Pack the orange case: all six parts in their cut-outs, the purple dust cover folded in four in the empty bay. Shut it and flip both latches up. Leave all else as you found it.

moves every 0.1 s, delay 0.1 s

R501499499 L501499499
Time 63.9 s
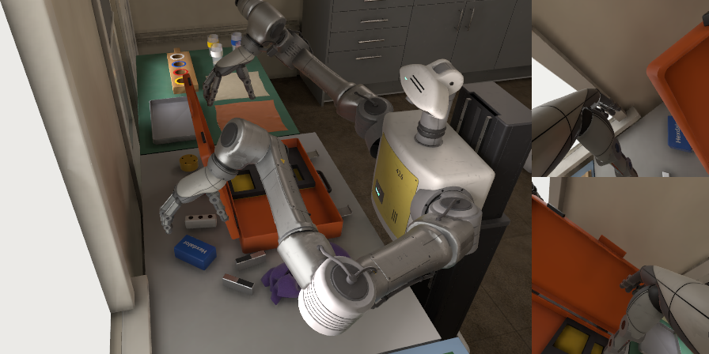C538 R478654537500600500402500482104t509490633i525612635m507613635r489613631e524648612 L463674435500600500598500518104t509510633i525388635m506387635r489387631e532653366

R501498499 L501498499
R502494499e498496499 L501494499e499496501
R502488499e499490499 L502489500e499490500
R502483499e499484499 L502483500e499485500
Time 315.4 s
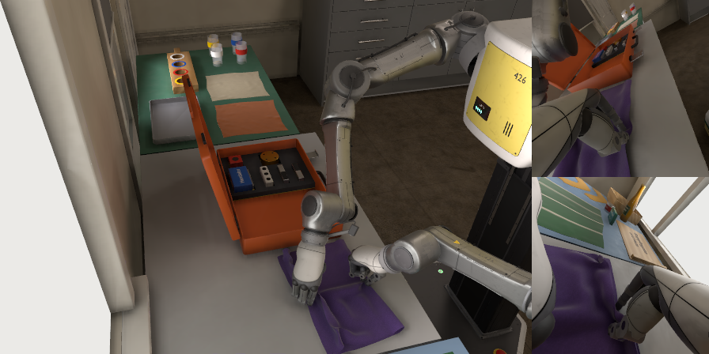C538 R530730423500600500468500405018t513518634i518558636m507547580r489543571e556635521 L566730437500600500568500427000t517457632i519442633m507451567r489453560e647661363

Rt501514498i501491497 Lt504465481
Rt503532493i504478489m500500497r500501497 Lt504465481
Rt505546484i507468478r500500497 Lt504465481
Rt505543482i507468476m500500496r500500497 Lt504465481
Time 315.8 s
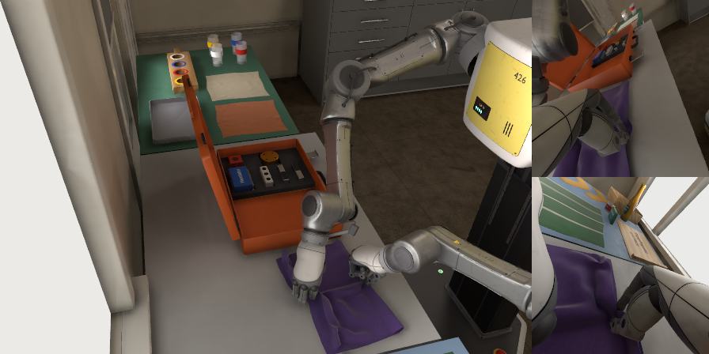C538 R530730423500600501468501405001t515529633i520544632m507547578r489544570e556635521 L566730437500600500568500427000t517457632i519442633m507451567r489453560e647661363

Rt505541482m500500497r500500497 Lt504465481
Rt505541482m500500497r500500497 Lt504465481
Rt505542482m500500497r500500497 Lt504465481
Rt505542481m500500497r500501497 Lt504465481
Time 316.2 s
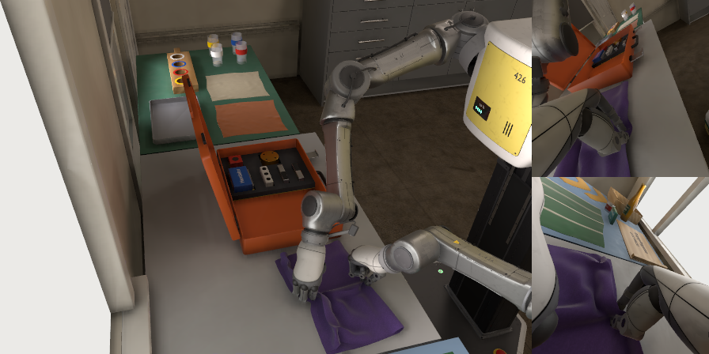C538 R530730423500600501468501405000t515531633i520545632m507547574r489544566e556635521 L566730437500600500568500427000t517457632i519442633m507451567r489453560e647661363

Rt505542481m500500497r500501497 Lt504465481
Rt505542481m500500497r500501497 Lt504465481
Rt505542481m500500497r500501497 Lt504465481
Rt505542481m500501497 L500501501t504465481
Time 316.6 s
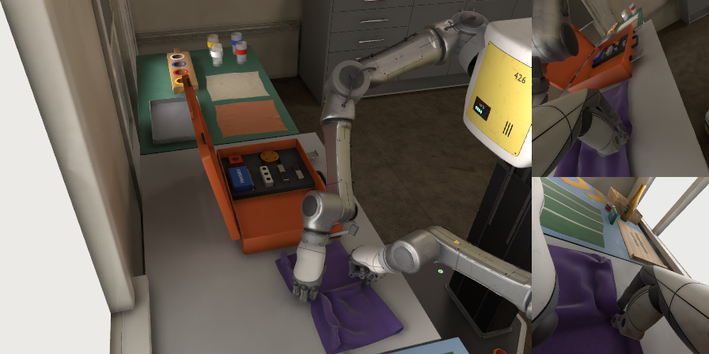C538 R530730423500600500468500405000t515531633i520545632m507547571r489545562e556635521 L566730437500600500568500427000t517457632i519442633m507451567r489453560e647661363

Rt505542481r500501499 L500500501t504465481
Rt505542481r500501499 Lt504465481
Rt505542481 L501500500t504465481
Rt505542481 Lt504465481
Rt505542481 Lt504465481
Rt505542481 Lt504465481
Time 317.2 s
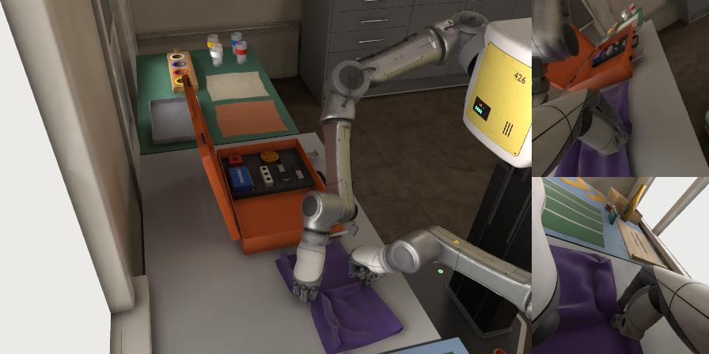C538 R530730423500600500468500405000t515531633i520545632m507548568r489546560e556635521 L565730437500600500568500427000t517457632i519442633m507451567r489453560e647661362

Rt505542481 Lt504465481
Rt505542481 Lt504464481i506533480
Rt505542481 Lt504464481
Rt505542481 Lt504464481
Rt505542481 Lt505464481i507534480
Rt505542481 Lt505464480
Rt505542481 L501500501t505464480
Rt505542481 Lt505463480i507535479
Rt505542481 L500499501t505463480
Rt505542481 Lt505463480
Rt505542481 Lt505462479
Rt505542481 Lt505462479
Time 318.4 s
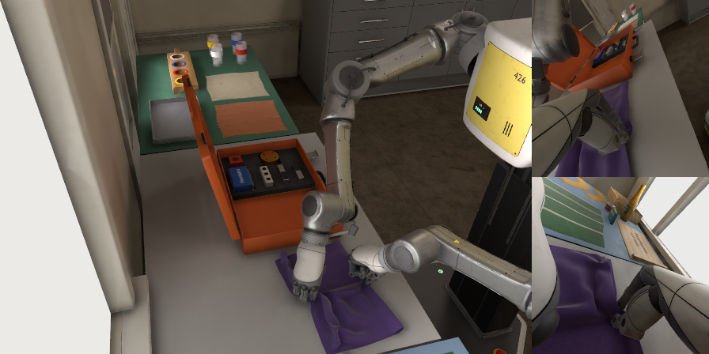C538 R530730423500600500468500405000t515531633i520545632m507548568r489546560e556635521 L565730437500600500568500427000t517457633i518442634m507452567r489453560e647660362

Rt505542481 Lt505462479
Rt505542481 Lt505462479
Rt505542481 Lt505462479
Rt505542481 Lt505462479
Rt505542481 Lt505462479
R500501502t505542481 L501499501t505462479
R500496502t505542481 L501494501t505462479i507536478
R500488501t505542481e498490500 L501487501t505462479
R501475501t505542481e496478501 L501476501t505462479
R502466502t505542481 L501467502t505462479
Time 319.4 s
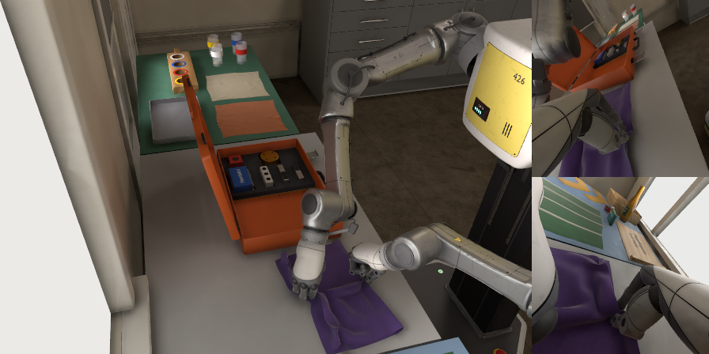C538 R529727423500600500468500405000t516531633i520545632m507548568r489546560e555633522 L565726437501600500568500427000t517457633i518442634m507452567r489453560e647659362

R502462502t505542481 L501463501t505462479
R501462502t505542481 L501463501t505462479
R501462501t505542481 L500464501t505462479
R502464501t505542481e500467498 L500465501t505462479e495488498
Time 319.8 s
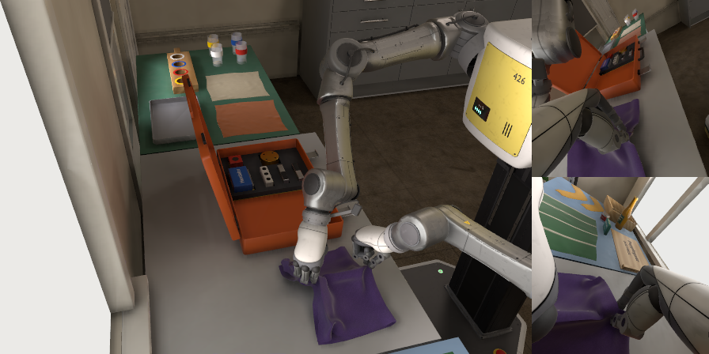C538 R529712423500600500468500405000t516532633i520545632m507548568r489546560e553621524 L566711437500600500568500427000t517457633i518442634m507452567r489453560e646651359

R502471502t505542481e501473497 L501472501t505462479e495481496
R501479502t505542481e502482498 L502481501t505462479e495480496
R502489502t505542481e502490496 L500490502t505462479
Rt505542481e502496495 L500497502t505462479
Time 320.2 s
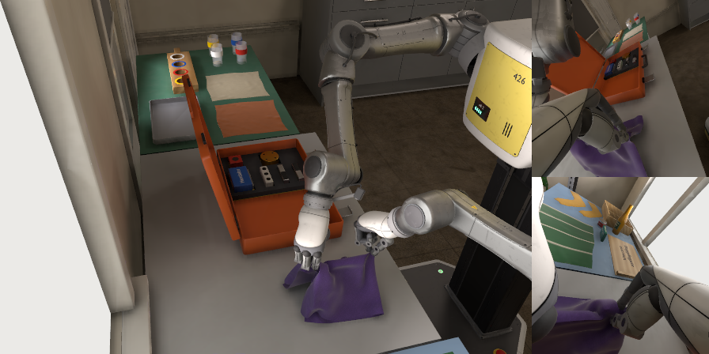C538 R529701423500600500468500405000t516532633i520545632m507548568r489546560e552610525 L566701437500600500568500427000t517457633i518442634m507452567r489453560e645643357

Rt505542481 Lt505462479
R501500501t505542481 Lt505462479
Rt505542481 Lt505462479
Rt505542481 Lt505462479
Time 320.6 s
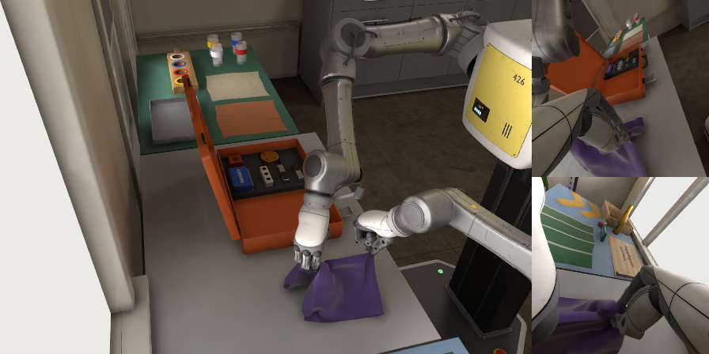C538 R529701423500600500468500405000t516532633i520545632m507548568r489546560e553609524 L565701437501600500568500427000t517457633i518442634m507452567r489453560e644643356

Rt505542481 Lt505462479
Rt505542481 L501499501t505462479
Rt505542481 Lt505462479
R501496503t505542481 L500496502t505462479
R499490504t505542481 L499491503t505462479
R495481508t505542481 L495482507t505462479
